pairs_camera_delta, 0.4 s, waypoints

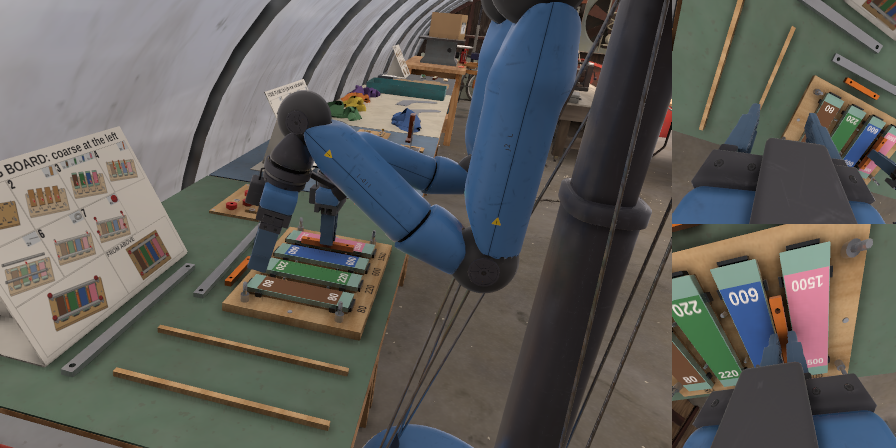R -18 30 1157, -9 92 38, 24 -35 90, 13. L -117 41 816, -33 85 42, -2 -45 89, 66. Base. Camera 530, 9 -92 -38

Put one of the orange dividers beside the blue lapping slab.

R: position x=+0 y=+3 z=+1 grip=-12 | L: position x=+0 y=+0 z=+0 | base forward=+0 left=+0 turn_left=+0.0
